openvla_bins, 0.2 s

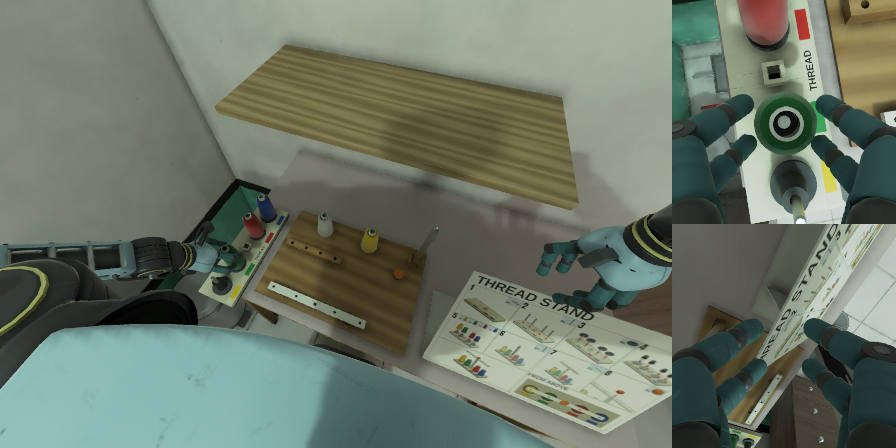R 381 97 405, 1 53 85, 11 84 -53, 29, tips 19 -23 131, 19 23 131, -19 23 131, -19 -23 131. L -310 89 691, 28 10 95, 85 44 -30, 46, tips 19 31 131, 19 -31 131, -19 -31 131, -19 31 131. Base. Head 18 58. Camera 730, 0 -53 -85

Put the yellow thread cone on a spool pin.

128 128 128 128 128 128 68 128 128 128 128 128 128 128 128 128 128 128 128 128 119 113 128 128 128 106 128 128 128 128 128 128 128 128 128 128 128 128 128 128 128 128 128
